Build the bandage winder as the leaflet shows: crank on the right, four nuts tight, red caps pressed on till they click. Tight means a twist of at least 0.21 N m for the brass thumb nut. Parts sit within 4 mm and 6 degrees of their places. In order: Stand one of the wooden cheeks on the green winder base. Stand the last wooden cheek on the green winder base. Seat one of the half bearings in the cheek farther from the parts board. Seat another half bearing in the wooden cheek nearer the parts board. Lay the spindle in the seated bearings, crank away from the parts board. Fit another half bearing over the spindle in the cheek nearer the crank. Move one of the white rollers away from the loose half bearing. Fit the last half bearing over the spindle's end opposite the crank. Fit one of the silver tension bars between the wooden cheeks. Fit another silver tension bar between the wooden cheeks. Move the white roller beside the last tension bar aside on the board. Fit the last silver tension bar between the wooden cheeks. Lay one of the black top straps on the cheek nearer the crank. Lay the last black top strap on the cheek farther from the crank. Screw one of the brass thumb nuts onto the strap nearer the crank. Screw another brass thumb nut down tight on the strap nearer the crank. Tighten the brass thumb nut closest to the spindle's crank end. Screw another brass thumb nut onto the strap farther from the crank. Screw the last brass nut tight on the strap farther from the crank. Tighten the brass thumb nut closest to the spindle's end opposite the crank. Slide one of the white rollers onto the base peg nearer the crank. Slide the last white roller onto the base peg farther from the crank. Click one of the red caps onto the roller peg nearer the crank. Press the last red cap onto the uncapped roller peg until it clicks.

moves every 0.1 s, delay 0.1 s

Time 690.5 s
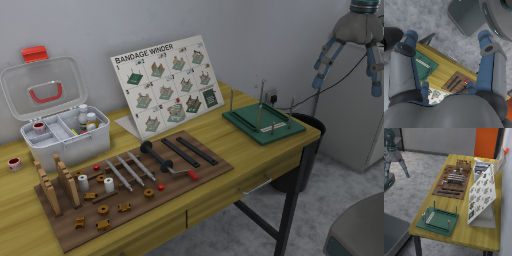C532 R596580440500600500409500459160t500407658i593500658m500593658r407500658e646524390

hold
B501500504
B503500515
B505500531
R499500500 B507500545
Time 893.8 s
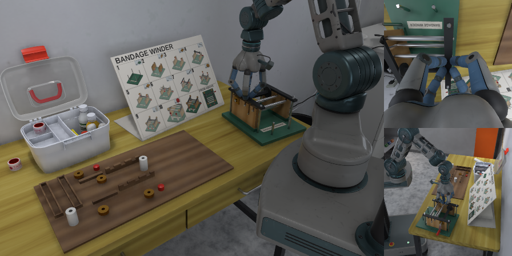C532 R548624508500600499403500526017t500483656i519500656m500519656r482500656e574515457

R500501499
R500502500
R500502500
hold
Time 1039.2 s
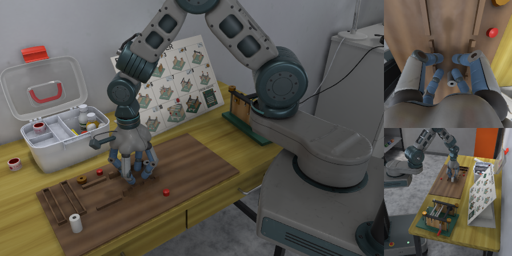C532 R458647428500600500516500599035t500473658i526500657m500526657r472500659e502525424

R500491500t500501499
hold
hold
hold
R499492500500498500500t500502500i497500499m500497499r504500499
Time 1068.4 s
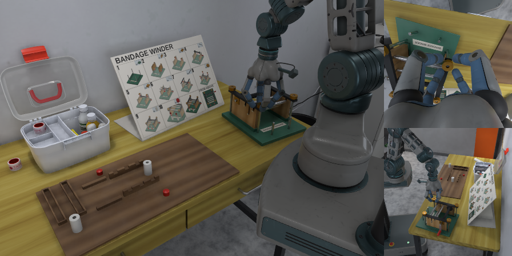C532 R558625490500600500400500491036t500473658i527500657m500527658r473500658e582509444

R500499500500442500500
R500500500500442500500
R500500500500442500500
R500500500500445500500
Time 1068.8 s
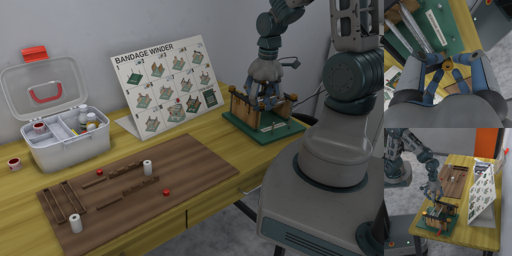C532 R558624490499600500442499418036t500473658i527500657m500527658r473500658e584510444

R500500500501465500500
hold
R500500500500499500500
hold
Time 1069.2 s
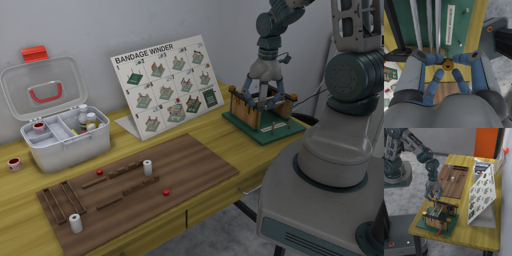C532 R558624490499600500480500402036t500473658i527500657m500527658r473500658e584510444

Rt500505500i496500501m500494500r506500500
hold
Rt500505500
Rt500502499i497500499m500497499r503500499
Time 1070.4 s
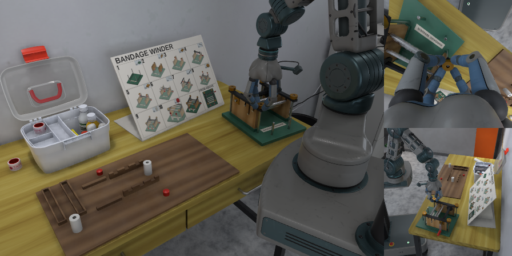C532 R557625490499600501403500474024t500478657i522500657m500521657r479500657e583510444

R500499500499559500500t500506497i492500496m500490495e498499501
R500499499500558500500m500491496r509500496
R500499499500558500500
R500499499500559500500m500490495r510500495
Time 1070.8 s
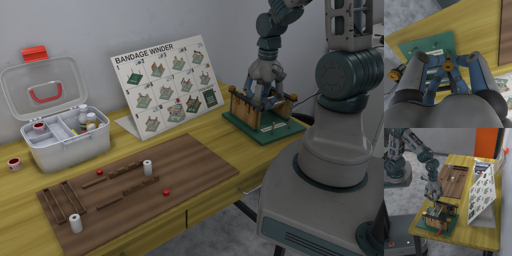C532 R558625490500600501418499557023t500479657i521500657m500521657r479500657e582509444

R500499499500559500500
R500499499500558500500t500507497i491500496m500489495r511500495
R500499499499558500500e496499500
R500499499500558500500
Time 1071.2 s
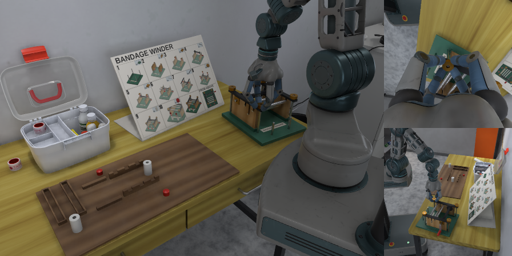C532 R558625490500600501491499600023t500479657i521500657m500521657r479500657e579508443

R500499499500559500500m500488495
R499499499500559500500
R499499499500558500500
R499499500500558500500e495499499
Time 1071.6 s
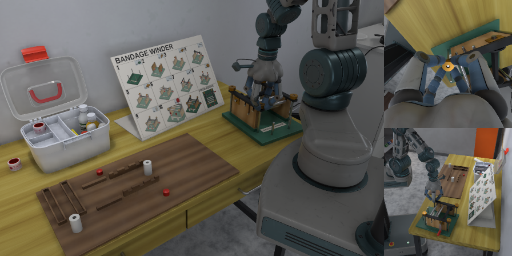C532 R558625490500600500571500570023t500479657i522500657m500521657r479500657e576508443

R499499500500559500500
R500499500500558500500
R499499500500558500500
R499499500501559500500
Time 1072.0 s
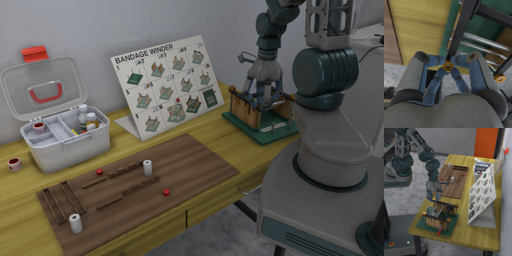C532 R558625490500600499600500491023t500479657i522500657m500521657r479500657e573507443

R500499500501555500500
R500499500500534500500
R500499500500512500500
Rt500505498i493500497m500491496r508500497
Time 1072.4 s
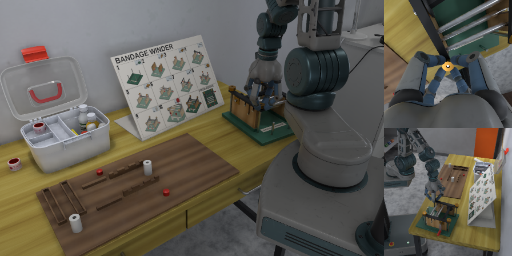C532 R558625490500600500575500434023t500479657i522500657m500521657r479500657e569507442

Rt500504498i495500497m500492496r507500497
hold
hold
R500498500t500502499i497500499m500496498r503500498
R500497500500496500500t500501500i500500501m500500501r500500501
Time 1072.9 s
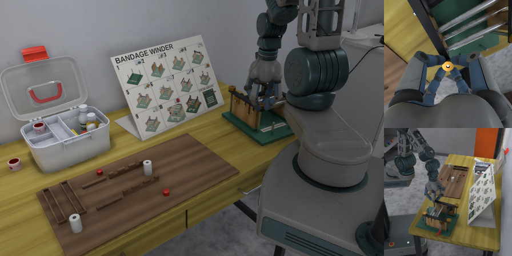C532 R558625490500600500575500434023t500478657i522500656m500521657r479500657e569507442

R500498500500476500500t500498500i502500500m500502500r498500500e508500500
R500499500500454500500t500496500i504500500m500504500r496500500
R500500500500444500500
R499500500500442500500i502500500m500504500r496500500
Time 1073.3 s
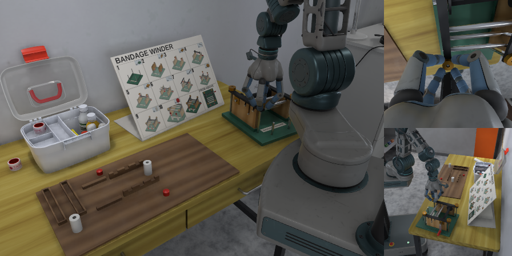C532 R558624490500600500596500474029t500475657i525500657m500524657r477500657e572507442

R500500500500441500500t500498500i501500500m500503500r497500500
R501500500500441500500
R500500500500442500500
R500500500500442500500i501500500e510502503
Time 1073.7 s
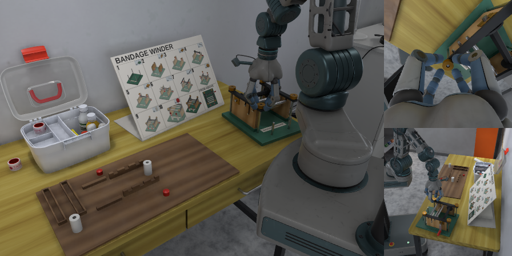C532 R558624490500600500582499557035t500473657i526500657m500527658r473500657e575507442

R500500500499442500500
R500500500499442500500
R499501499500441500500
R500500500500441500500
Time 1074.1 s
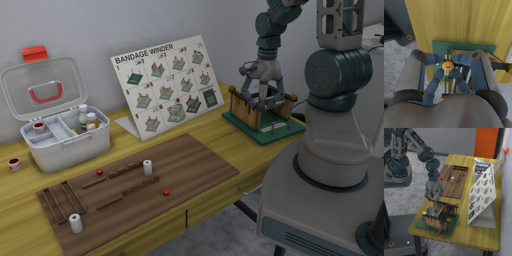C532 R557624490500600500509500600035t500473657i527500657m500527658r473500657e578508444

R501500500500442500500
R500500500500442500500
R500500500500442500500
R500500500500442500500
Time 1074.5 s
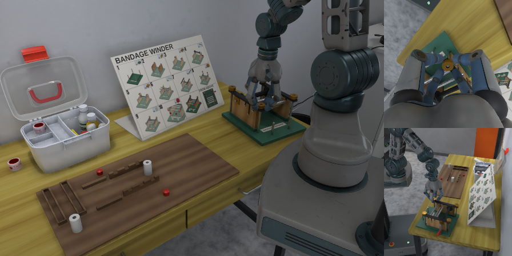C532 R557625490500600501430500571035t500473657i527500657m500527658r473500657e580508444

R500500500500442500500
R500500500500441500500
R500500500500441500500e507503501
R500500500500442500500
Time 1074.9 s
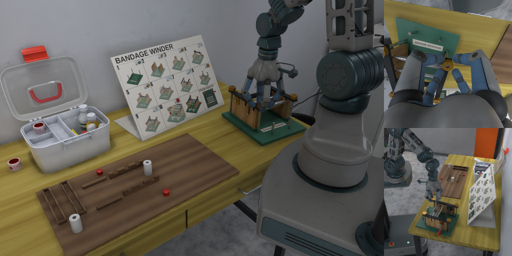C532 R557625490500600500400500491035t500473657i527500657m500527658r473500657e582509444

R500499500500442500500
R499500500500442500500
R500500500500441500500
R501500500500445500500
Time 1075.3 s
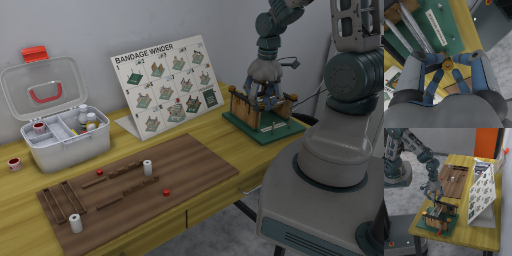C532 R557625490500600500434500425035t500473657i527500657m500527658r473500657e584510444

R500500500500466500500
R500500500501488500500
hold
hold
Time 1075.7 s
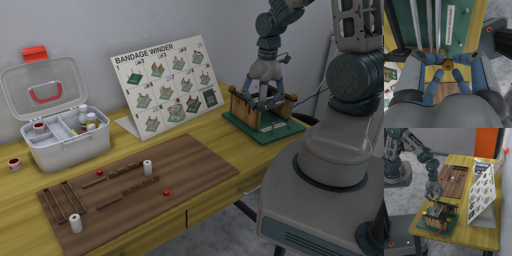C532 R558625490500600500481500402035t500473657i527500657m500527658r473500657e584510444

Rt500504500i496500500m500495500r504500500
hold
Rm500495500r504500500
Rt500504500i496500500m500495500r504500500
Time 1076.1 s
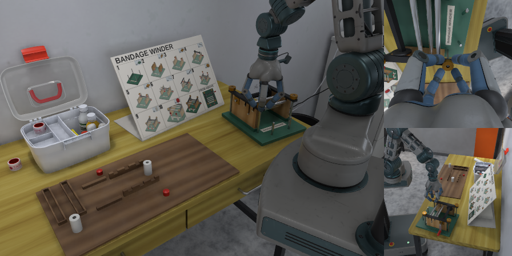C532 R558625490500600500480500402028t500476657i524500657m500523658r476500657e584510444

Ri496500501r504500500
Rt500503501m500499500
Rt500502498i496500497m500493496r506500497
Rt500507496i489500494m500486493r512500494
R500500500499504500500t500507495i488500493m500485492r514500493
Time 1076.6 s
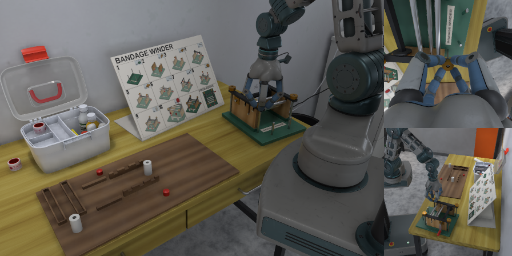C532 R558625490500600500480500402023t500478657i521500657m500521657r479500657e584510444

R500500500500523500500t500508496i487500493m500485492r514500493
R500499500500543500500t500509496i485500493m500483492r516500492
R500499500500553500500t500510496i484500492m500482491r518500491
R500499500500555500500t500511495i483500491m500481490r519500490e500500499
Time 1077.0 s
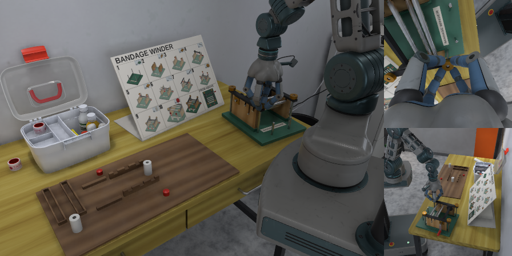C532 R558625490500600500441500419021t500479656i520500656m500520657r480500657e584510444

R500499500500555500500
R500499500500555500500
R500499500500555500500
R500499500500555500500
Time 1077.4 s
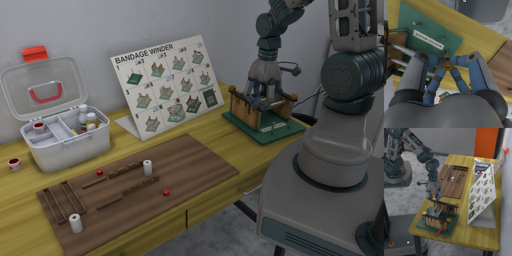C532 R557625490500600500401500488021t500480656i520500656m500519657r480500657e583510444

R500499499500555500500
R500499499500556500500
R500499499499555500500
R500499499499555500500e498500501
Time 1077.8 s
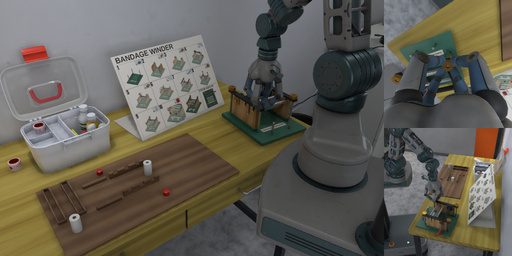C532 R558625490500600501424499565021t500480656i520500656m500520657r480500657e581509444

R500499499500555500500
R500499499500555500500
R500499499500555500500
R500499499500555500500
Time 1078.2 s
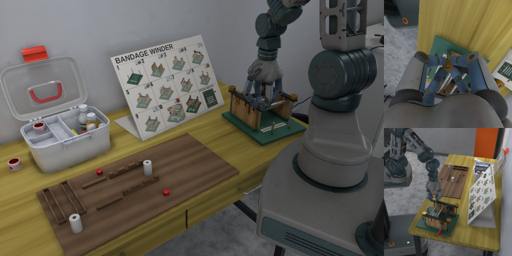C532 R558625490500600500496500600021t500480656i520500656m500520657r480500657e579508444

R500499499500555500500
R500499499500555500500
R500499499500555500500
R500499499500555500500e496499499
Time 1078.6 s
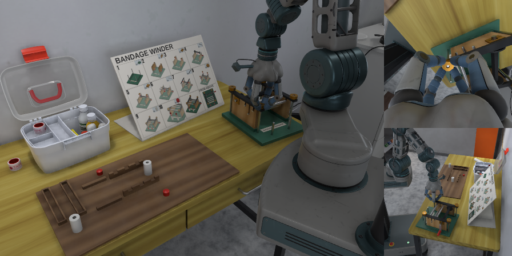C532 R558625490501600500570500571021t500480656i520500656m500520657r480500656e576508443

R499499499500555500500
R499499499500552500500
R499499499500533500500
hold
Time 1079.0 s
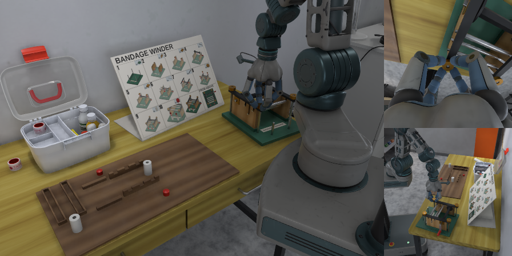C532 R558625490500600499600500503021t500480656i520500656m500520657r480500656e574507443

hold
hold
R499499500500524500500t500516491i474500484m500472483r527500483
R500499500500544500500t500518490i472500482m500470481r529500481
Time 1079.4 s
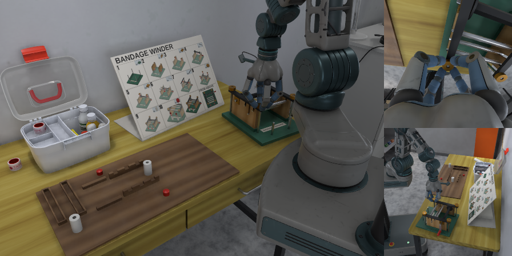C532 R558625490500600499600500495021t500480656i520500656m500519657r480500656e573507443

R499499500501534500500i471500482m500469481r530500481
hold
R500499500500502500500t500516492i474500485m500472483r526500484
Rt500518490i471500482m500470480r529500481
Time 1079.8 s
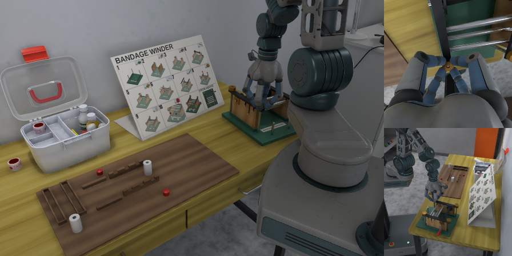C532 R558625490500600500590500457020t500480655i520500656m500519657r481500656e571507442

R500499500500504500500
R500499500500524500500
R499499500500543500500m500470481e496500497
R499499500500533500500
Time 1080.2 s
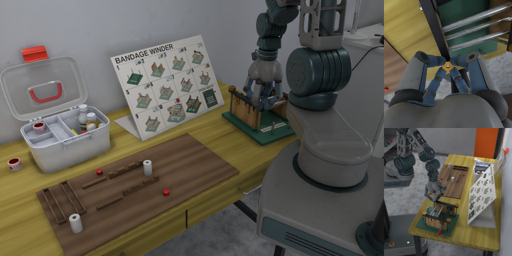C532 R558625490500600499578499437019t500480655i520500656m500519656r481500656e570507443

R500498500500513500500
hold
hold
hold
hold
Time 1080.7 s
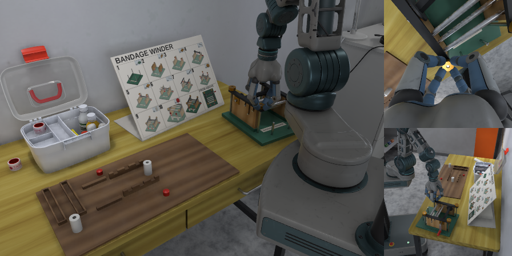C532 R558625490500600499564499423019t500480655i520500656m500519656r481500656e569507442

hold
R500497500
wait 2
R500497500501511500500
R500497500501519500500
R500497500500515500500
hold
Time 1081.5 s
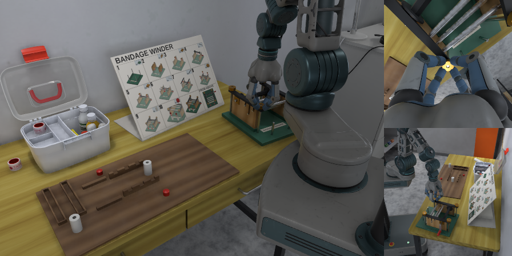C532 R558625490500600500554500416019t500480655i520500656m500519656r481500656e569507442

hold
Rt500513493i478500487m500476486r523500487
Rt500505498i492500496m500492496r508500496
Rt500499500i501500500m500501500r499500500
Rt500497500i503500500m500503500r497500500
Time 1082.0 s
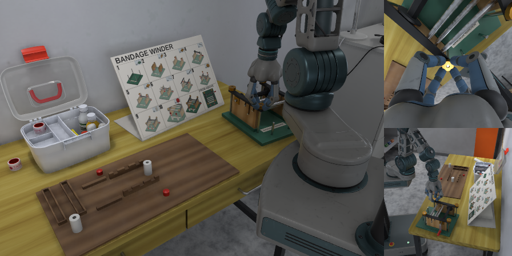C532 R558625490500600499550500413021t500480656i520500656m500520657r480500656e569507442

Rt500496500i504500500m500504500r496500500
hold
Rt500499500m500503500r497500500
Rt500498501i503500501m500504500r497500500
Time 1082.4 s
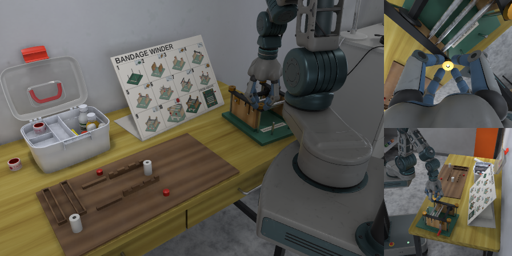C532 R558624490500600500549500413029t500476656i524500656m500524657r476500656e569507441

Rt500497501i503500501r497500501
Rt500497501i503500501m500503500r497500501
hold
Rt500498501
Ri501500500r499500500
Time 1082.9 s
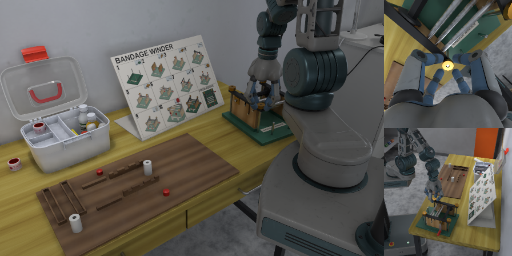C532 R558624490500600500549500413037t500472657i528500657m500528657r472500657e569507441

hold
hold
R500501500
R500502499
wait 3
